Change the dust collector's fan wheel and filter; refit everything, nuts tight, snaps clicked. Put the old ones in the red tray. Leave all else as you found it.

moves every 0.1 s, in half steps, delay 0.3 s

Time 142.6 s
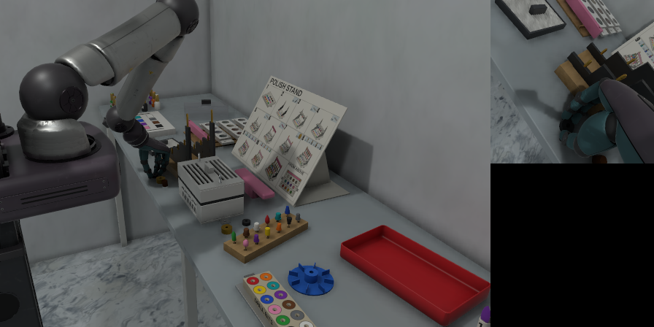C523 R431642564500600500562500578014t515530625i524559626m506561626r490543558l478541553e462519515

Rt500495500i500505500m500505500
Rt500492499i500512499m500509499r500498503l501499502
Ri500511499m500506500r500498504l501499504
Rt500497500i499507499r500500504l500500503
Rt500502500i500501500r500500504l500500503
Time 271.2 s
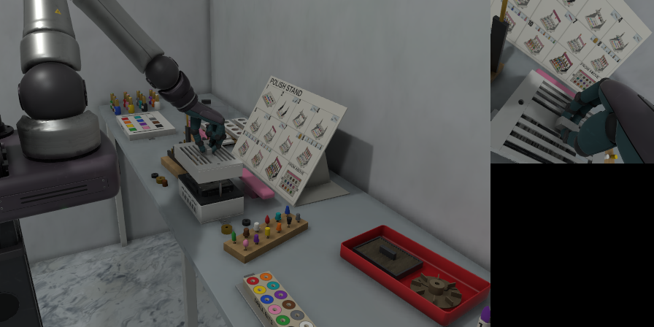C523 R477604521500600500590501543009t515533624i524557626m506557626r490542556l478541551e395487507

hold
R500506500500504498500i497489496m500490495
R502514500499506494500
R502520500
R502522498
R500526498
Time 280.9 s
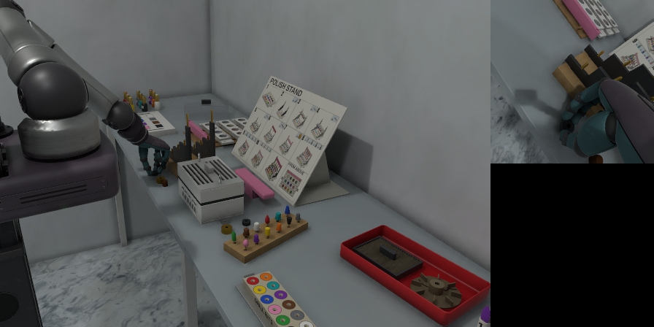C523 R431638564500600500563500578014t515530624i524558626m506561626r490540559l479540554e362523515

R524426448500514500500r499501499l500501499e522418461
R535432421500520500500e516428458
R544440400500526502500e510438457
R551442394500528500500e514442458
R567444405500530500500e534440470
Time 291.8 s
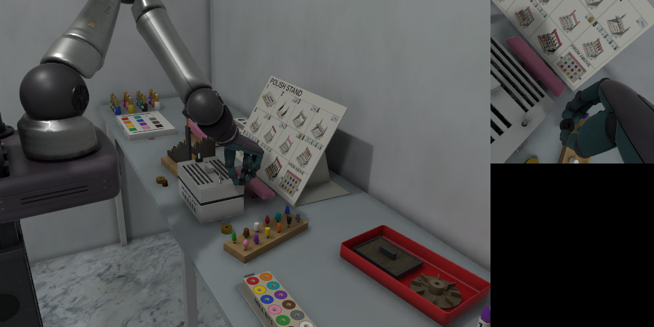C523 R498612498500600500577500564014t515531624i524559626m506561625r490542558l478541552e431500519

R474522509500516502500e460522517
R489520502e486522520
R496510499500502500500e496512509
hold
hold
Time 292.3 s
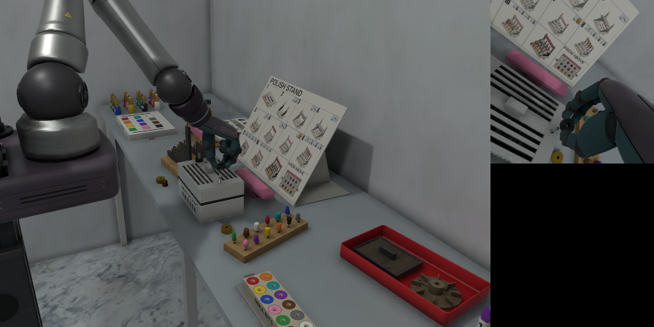C523 R486607504500600500590500544014t515531624i524559626m506561625r490542558l478541552e408491514

hold
R500508498502500500500
R500514500
R500520500504500503500
R498522500
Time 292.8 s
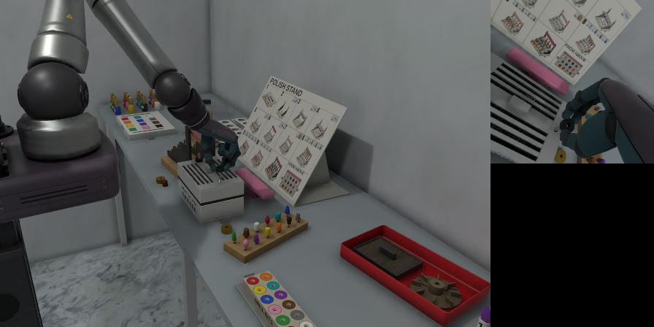C523 R485608504500600500590500543014t515531624i524559626m506561625r490542558l478541552e408493515

R498524498
R499526496500500500500
R498526498
R500526498
hold
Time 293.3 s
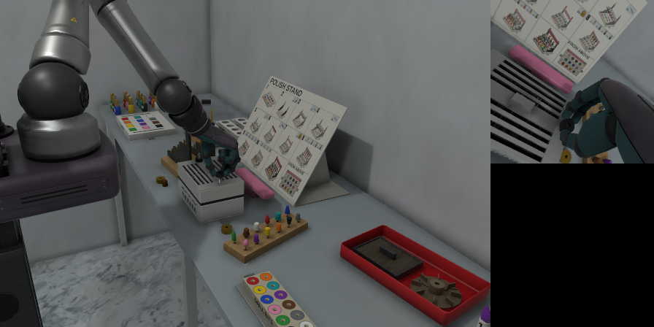C523 R485613504499600501590501543014t515531624i524559626m506561625r490542558l478541552e410497519

hold
R499502496
hold
hold
hold
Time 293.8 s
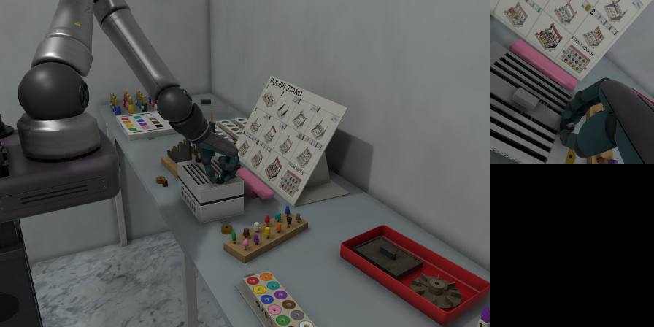C523 R485617504499600501590501543014t515531624i524559626m506561625r490542558l478541552e411502523

Rt501504499i500498499m500499499
Rt500501500i500499500m500499500
Rt500498500i500502500m500502500
Rt500496500i500504500m500504500
Rt500493500i500511500m500507500r500500502l500500501
Ri500509500m500506500r500499505l501498503
Rt500497500r500499504l501498505
Rr500500504
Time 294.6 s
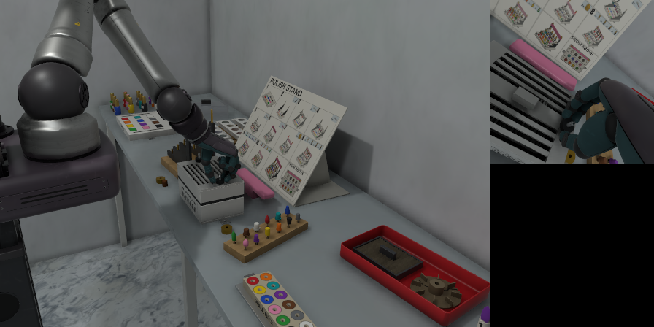C523 R485617504499600501590501543018t515529624i524561626m506563625r490542558l478541552e411503523

Ri499500500r500500502l500500503
Rr500500502l500500503
Ri500499500r500500502l500500502
Rl500500502
Rr500499501
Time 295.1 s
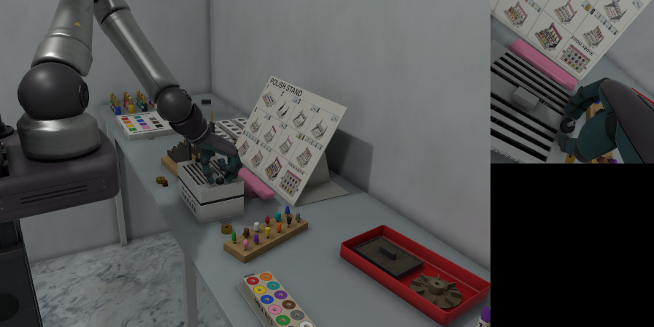C523 R485617504499600501590501543031t515524624i524570626m506569625r490541563l479539557e411503523

Rr500499501
R500494498
R500476500e489474482
R500452498t500498500i500502500m500502500e485444461
R500428490500494500500e486416436
R502418480500486500500
R507442463500474498500
R512474449500462498500
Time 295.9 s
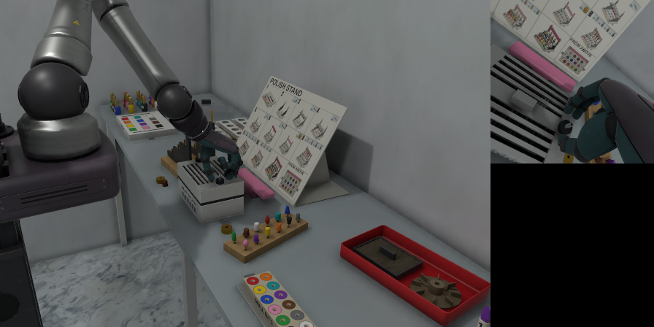C523 R485614504499600501590501543031t514524624i524569626m506570625r490540566l479539559e410499520

R516508440498454498500
R516532440498452500500
R515562442500454500500
R513590445500458500500e655614542
R511612455500466500500e647636538
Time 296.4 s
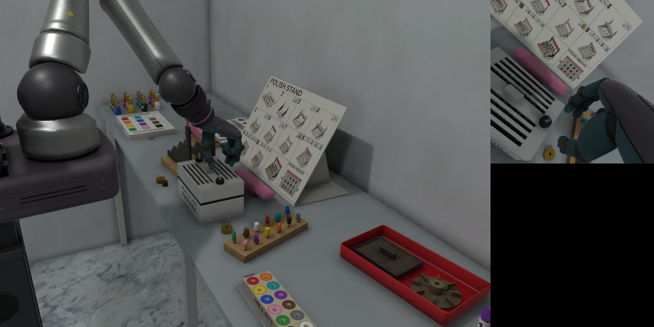C523 R487604497500600501581500559034t514522624i524571626m506571625r490540566l479539559e417489512

R507618465500474500500e627640526
R503604476502484500500e594616518
R499580485
R499548494
hold
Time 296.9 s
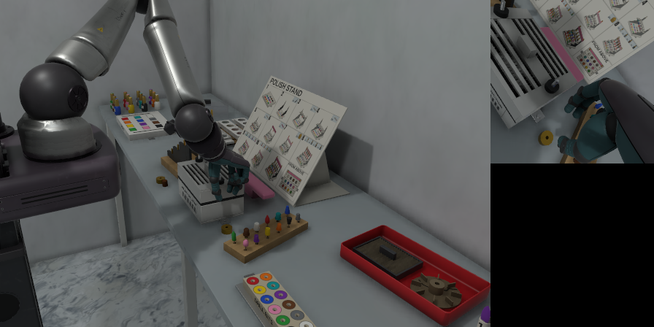C523 R490622488500600499561501579034t514522624i524571626m506571625r490540566l479539559e446511520

hold
hold
hold
R501514496
R501528496
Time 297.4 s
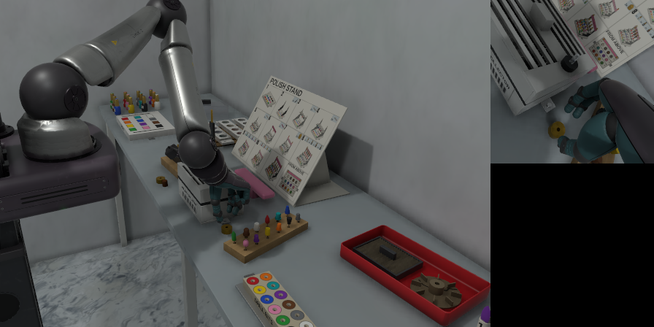C523 R490632486500600500559500581034t514522624i524571626m506571625r490540566l479539559e454522521

R499538496
R499540496
R498536498
R498530498
R500520498
Re499514506
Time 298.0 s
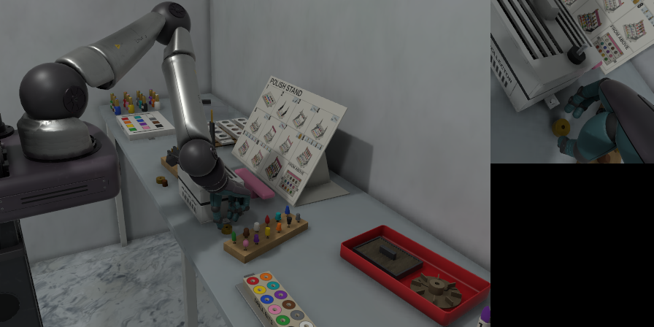C523 R490638486500600500559500581034t514522624i524571626m506571625r490540566l479539559e456527521

R500502498
Rt501505500i500494500m500495500
hold
Ri500494500
Rt500504500i500494499m500495500
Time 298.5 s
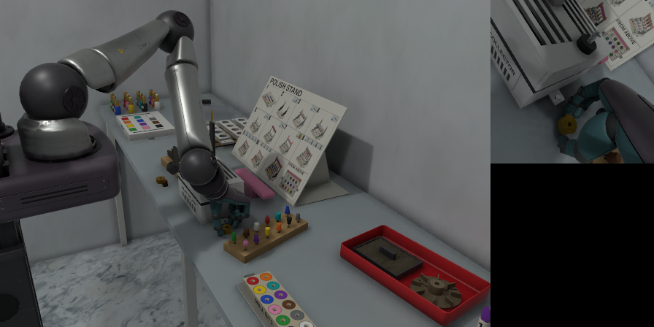C523 R490642486500600500559500581034t514522624i524571626m506571625r490540566l479539559e458531522

Ri500494500m500495500
Rt500499500i500499500
Rt500504499i499498499m500499499
Rt501514497i498494498m500496498r500500498l500500498
Rt502523493i498490496m500492496r500500497
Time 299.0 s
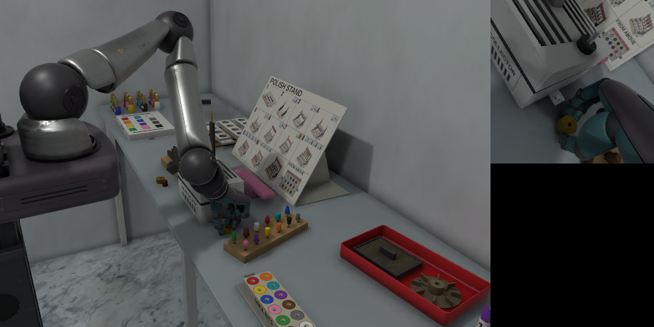C523 R490642486500600500559500581022t515527624i524563626m506564625r490540566l479539559e458531522

Rt502517495i499491497m500493497l501500497
Rt502517495i499490497m499492497r500500497
Rr500500497l501501498
Rl501500498
Rr500500497l500500498
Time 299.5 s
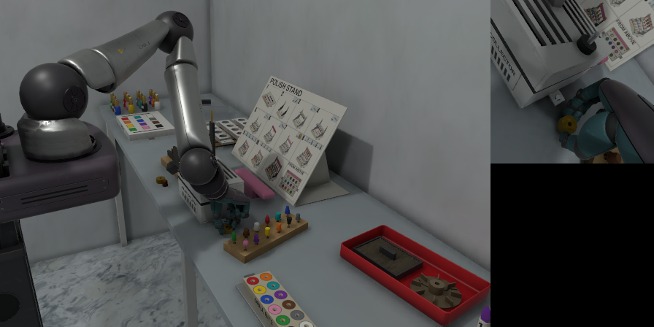C523 R490642486500600500559500581019t515529624i524563625m507563625r490540563l479539557e458531522

hold
Rr500500497l500500498
hold
R498488498r499501498l500501498
R498470498
R498446498
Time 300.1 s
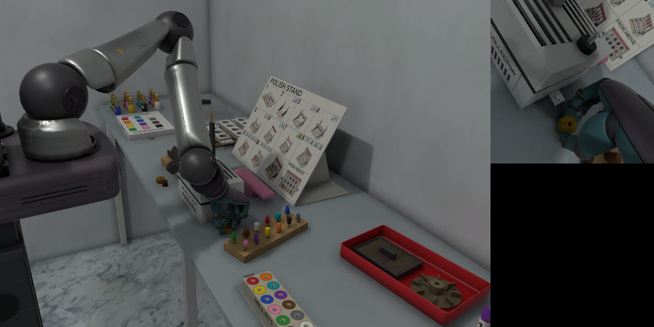C523 R490642486500600500559500581019t515529624i524563625m506563625r491540559l479540554e458531522

R500428498r500501499l500501499
R498414500500498500500e461422492
R500406502500494500500t502517495i498489497r500502499e453416491
R497398506500486500500t502520494i498488496m500491497e445412487
R495392513500476500500t503522493i498487496e439406480
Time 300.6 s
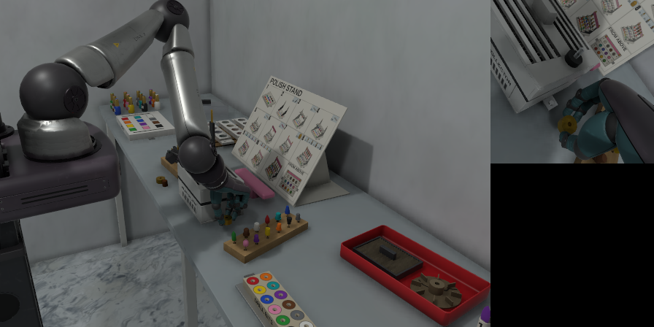C523 R490633486500600500559500581019t515529624i524563625m506563625r490541557l478541552e455524521

R492396521500464500500t503523492m500490496e439414478
R491412527500456500500
R490436531500452500500i497487495
R492458531500450500500
R492474531500450500500
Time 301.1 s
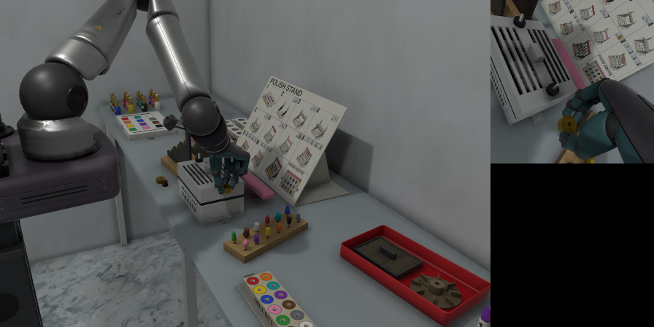C523 R489613489500600500546500589019t515529624i525563626m506563625r490543556l478542551e444506518

R490484531500450500500
R490488531500450500500
R490490533500450500500e495506505
R490492533502450500500e497510507
R490496533502450500500
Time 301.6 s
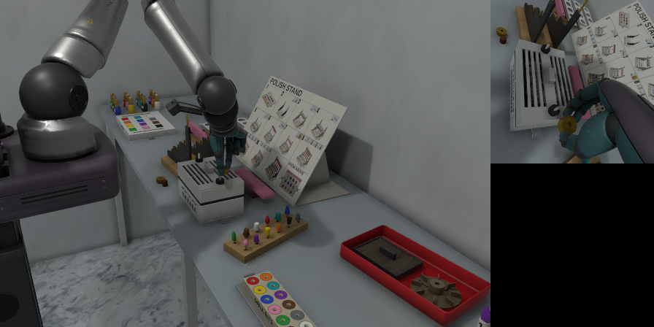C523 R487605496501600500513500599019t515529624i524563625m506563625r490543556l478542551e439500516

R493506527500456500500t502516495i498490497m500493497
R494522521500466500500
R496528511500478502500
R497522506i499490497
hold
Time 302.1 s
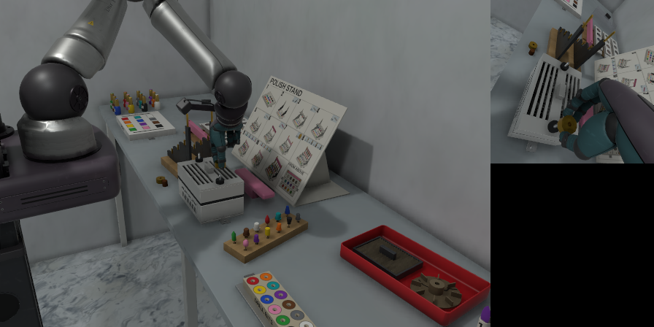C523 R486605502501600500479500598019t515528624i524563625m506563625r490543556l478542551e438501517

R498502498
hold
hold
R499506496
R499512496
R499518496
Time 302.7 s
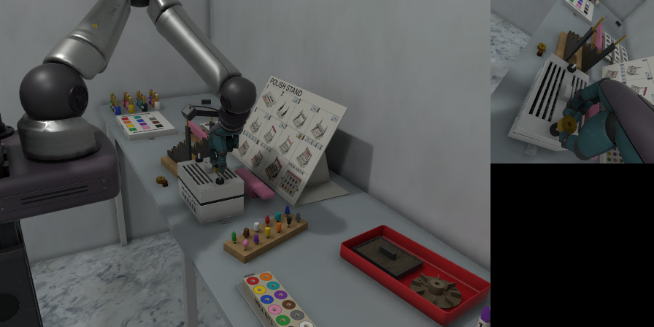C523 R485608504500600500472500596019t515528624i524563625m506563625r490543556l478542551e440504519

R500518498
R500520498
R500520498
R498516498
hold
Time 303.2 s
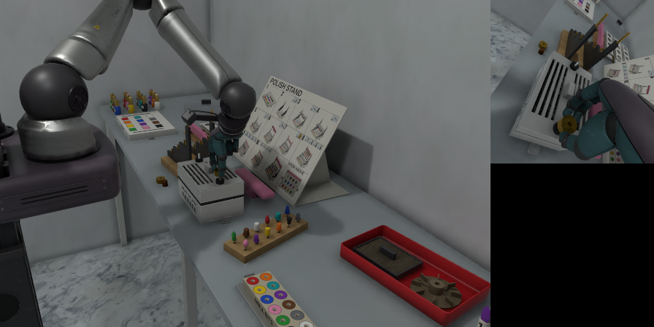C523 R485611504500600500472500596019t515528624i524563625m506563625r490543556l478542551e442506519

Rt502516496
Rt502519495i498489497m500492497
Rt503521494i498488496m499491497
Rt503524492i498487495m499490496
R499502496500522498500
R498502498500564498500e473486503
R498500498500606498500i497487496
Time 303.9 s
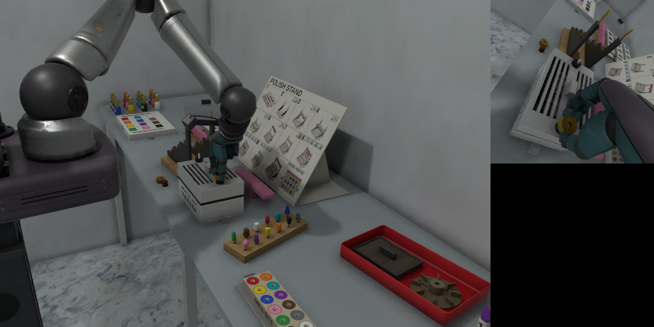C523 R485614504500600500472500596019t515529624i524563625m506562625r490543556l478542551e443507519

R498500498500630500500e422466503
R499500496500640500500
R499500496502642500500e382464502
R499500496500642500500
R499500496500642500500
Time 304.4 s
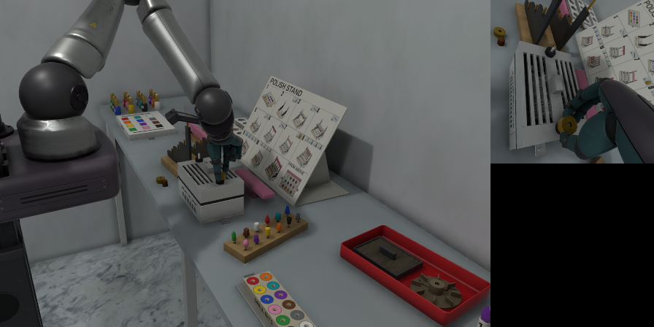C523 R485614504500600500526500597019t514528624i524562625m506562625r490543556l478542551e436503520

R499500496500642500500
R497500495500642498500
R497500495500644498500
R496500497500644498500
R496500497500642500500e494502501
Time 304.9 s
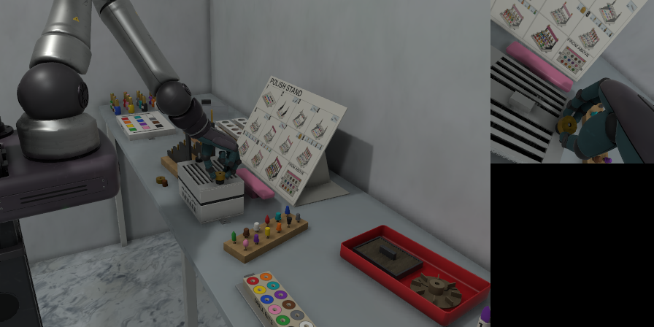C523 R486614504499600500595500532019t514528624i524562625m506562625r490543556l478542551e413495517

R496500497500642500500
R496500497500642502500
R496500497500642502500
R496500497500642502500
R496500497500640502500
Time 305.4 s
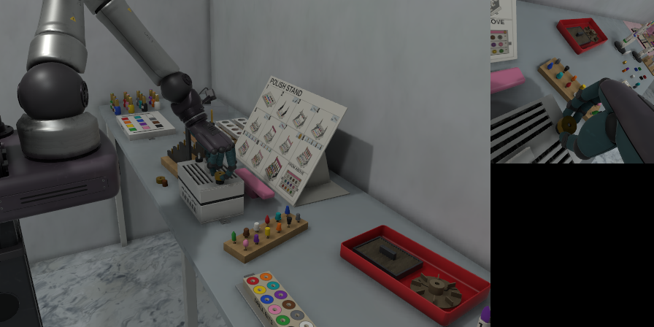C523 R485614504501600501578500438019t515528624i524562625m506562625r490543556l478542551e406493515

R498500498500640502500
R498500498502640502500
R498500498502640502500t501512497i499493498m500496499
R498500498502640502500t500501500i500500501m500499500
R498500498502616502500t500498500i500502500m500502500
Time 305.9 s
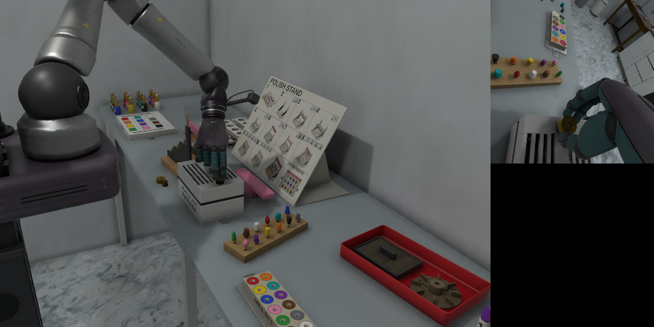C523 R485614504501600500490500400019t515528624i524562625m506562625r490543556l478542551e418501522

R500500498502574500500t500496500i500504500m500504500
R500500498500534500500t500496499i500505499m500505499
R500498498500510500500t501497500m500504500
Rt501500500i500503500m500503500r500498502l500499502
Rr500498506l500499503
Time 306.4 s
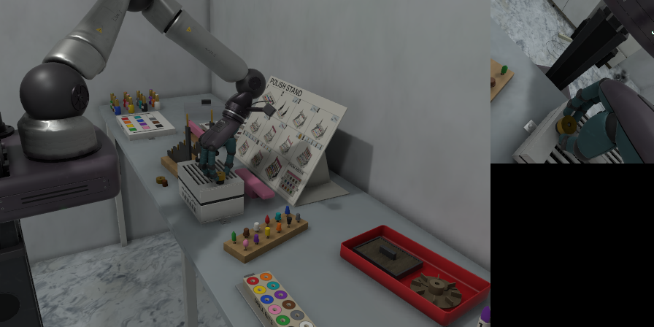C523 R485614504500600500422500437025t514525624i524565626m506565625r490543556l478542551e436507522

R499500496500492500500r500500505l501497504
R499500496500454500500m501501500r500499503l501499505
R498500498500408500500r500500502l500500503
R498498500500372500500r500500502l500500503
R498498500500356500500r500500502
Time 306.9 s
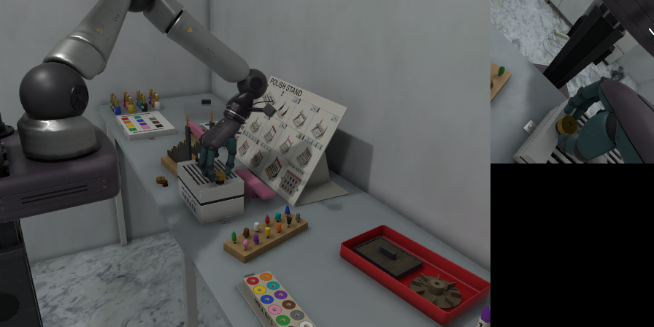C523 R485614504500600500422500438030t515524624i524569626m506568625r490541561l479539555e437507522

R500498498500352500500r500500502
R500498498500352500500r500500502l501500501
R500498498500352500500r500500502
R498498498498350498500
R496498499498350498500
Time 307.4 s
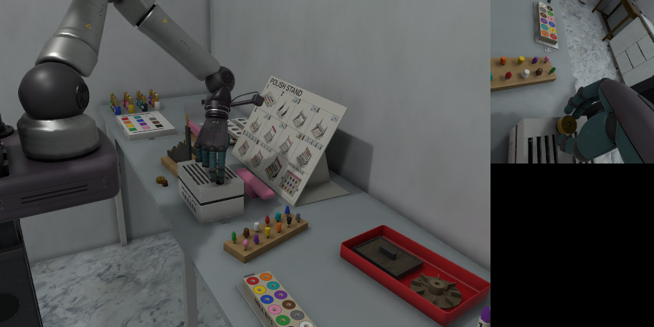C523 R485614504500600500498500400030t515524624i524569626m507569625r490541564l478539558e422502522

R496498499500350498500
R498498500500350500500
R498500498500350500500
R496500497500352500500e515516515
R494500497500352500500
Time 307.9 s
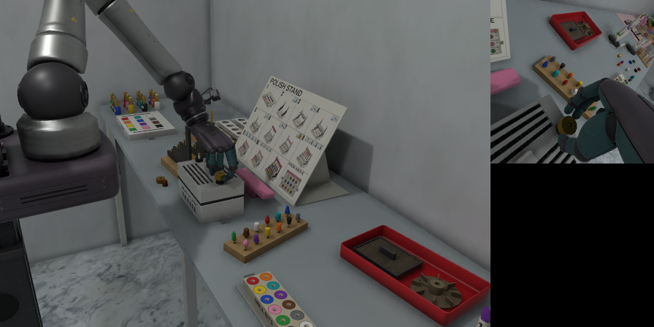C523 R486614504500600500585500448030t515524624i524569626m507569625r490541565l479539559e406493516

R493500497500352500500
R493500497502352500500e616544530
R495498495502352500500e635544518
R497498495502352500500
R497498493502350502500e628546502
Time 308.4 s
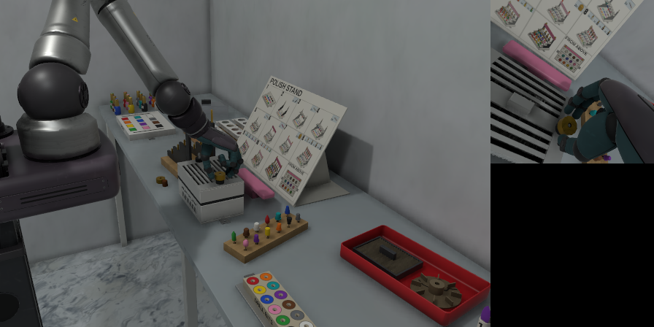C523 R486614504500600499588500548030t515524624i524569626m507569625r490541565l479539559e411495518

R499498494502350502500
R499498494502352502500e589552501
R499498494502352502500
R499498494502352502500
R501498494500352502500e526548515
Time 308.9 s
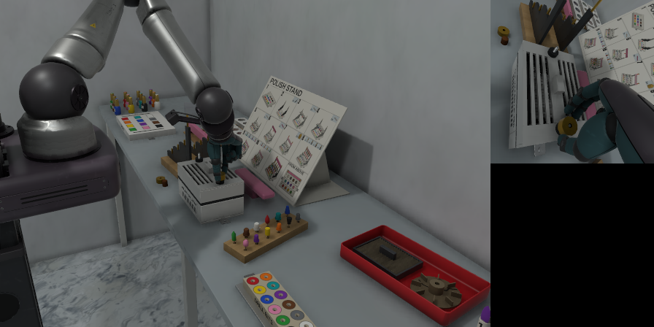C523 R485614504501600499503501600030t515524624i524569626m507569625r490541565l479539559e436504520

R501500494500352502500
R501500496500352502500
R501498496500352502500
R501498496500354500500t500505500i500494500m500496500e452528529
R500498498498354500500
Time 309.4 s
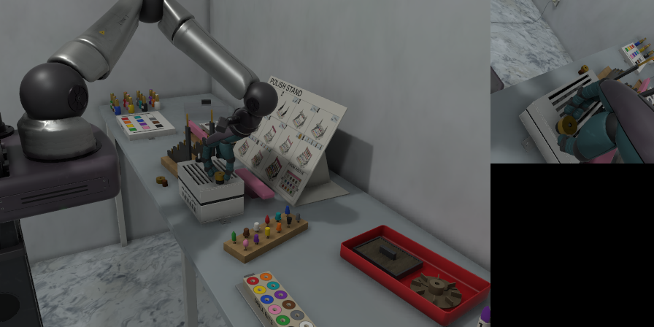C523 R485614504501600500415501553030t515524624i524569626m507569625r490541565l479539559e444513522

R500498498498360500500t500505500i500494500m500496500
R500498500498398500500t500499500i500494500m500496501
Ri500499500m500496501
R498500498500480500500m500498500
R500500498500502500500t500511498i499494498m500497498
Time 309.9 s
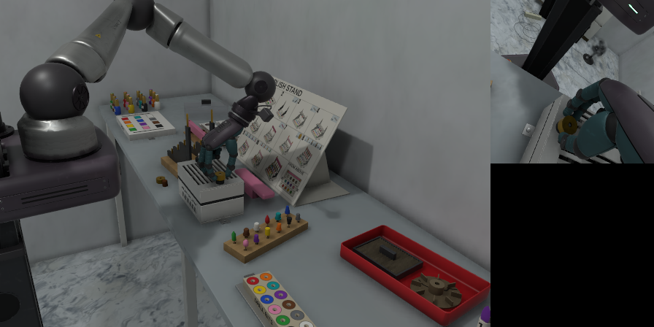C523 R485614504500600500411500455023t516527625i524564626m507565625r490541565l479539559e435518528

R500500498500546500500t501520495i498489497m499493496r500500497l500500498
R500500498500592500500i498489497
R499500496500628500500i498489497m499492497l501500497
R498498498502642500500r500500497
R498498498502646500500t503520494i498489496m500491496l501501498e552482473
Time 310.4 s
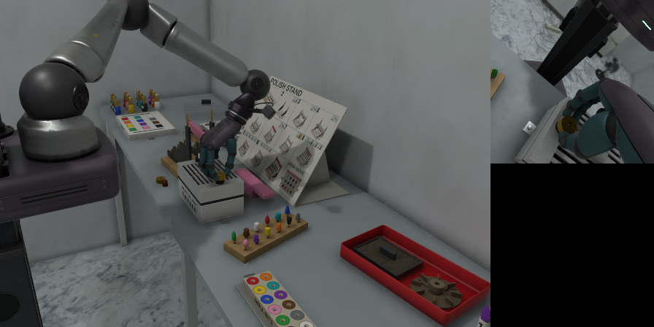C523 R485614504500600500412500452020t515528624i524562626m506563625r490541564l479539558e431518528

R498498498502648500500t504522493i498488496m500490496r500500497l500500498
R500498498502648500500t504520493i498489496m500491496r500500497l500500498
R500498498502648500500t504519495i498490497m500492497l500500498e506464481
R501498496502648500500t504521493i498489496m500491496r500501497l500501498
R499498496500648500500t503519495i498490497m500492497l500501498
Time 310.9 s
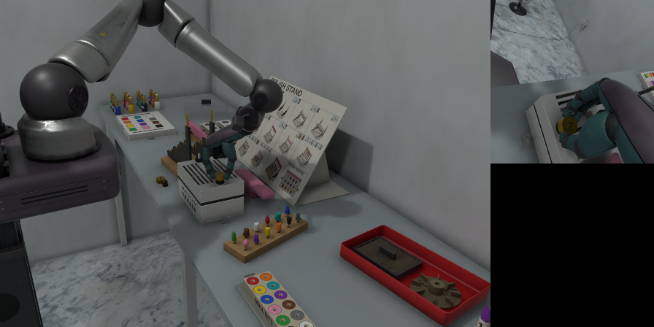C523 R485614504500600500412500547019t514528624i524561626m506563625r490541560l479540555e443515523

R499498496500648500500t503521493i498488496m499491496e446456496
R499498496500648500500t504523492i498487495m499489496r499501499l500501499
R499498496500646498500t504525491i498486495l500501499e402458504
R499498496500646498500r499501499
R499498496500648498500t504524492r500501499e362460496
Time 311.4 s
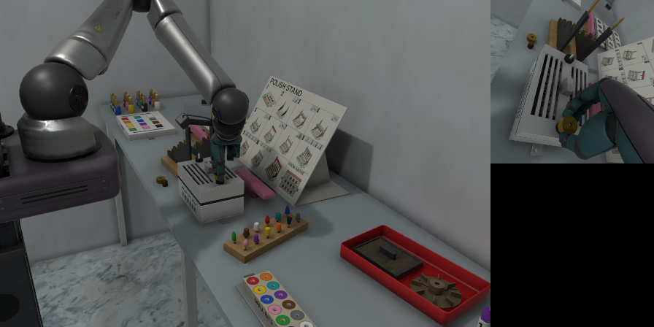C523 R485614504500600500496500600019t514528624i524561626m506563625r491541557l479540552e441507520

R498498498500648500500
R498498498500648500500
R498498498500648500500
R498498498500648498500
R498498498500648498500
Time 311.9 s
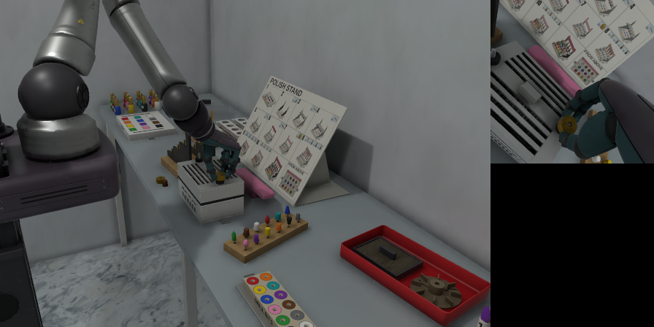C523 R486614504500600500584500554018t515529624i525561626m506563625r490543556l478541551e419498520

R496500497498648500500e494498499
R496500499498648502500
R496498499500648502500
R496498499500648502500
R498500500500646502500
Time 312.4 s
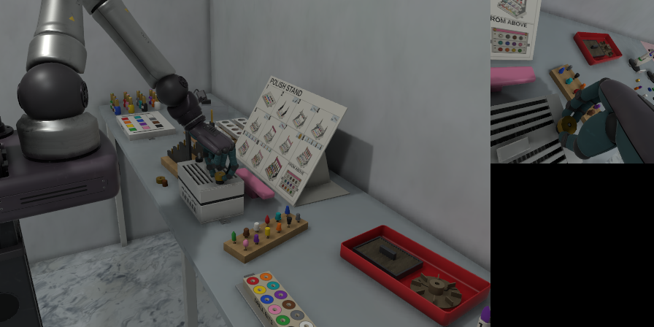C523 R486614504501600501589500454018t515528624i525561626m506563625r490543556l478541551e405493515

R498500500500646502500
R498500498500646502500
R498500498502648502500t503519494i497490496m500492496
R498498498502648502500t501507499i499497499m500497499
R500498498502640502500t500499500i500501500m500501500
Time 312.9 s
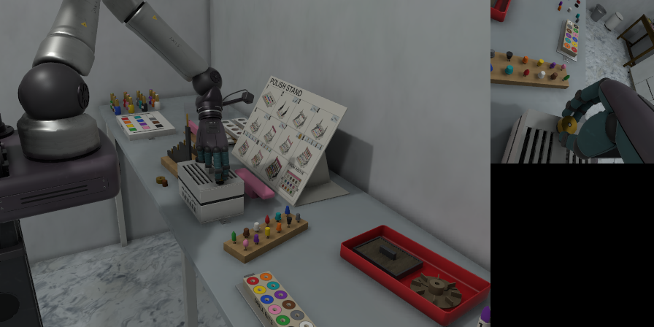C523 R485614504501600500505500400018t515528624i525561626m506563625r490543556l478541551e416500521

R500498498502600502500t500497500i501503500m500503500
Rt500495500i500505500m500505500
Rt500495500i499508500m500506500r500500503l500500503
R498498498500504500500t500498500m500504500r500499504l500499503
Rt500501500i499503500m500501500r500498507l501498506
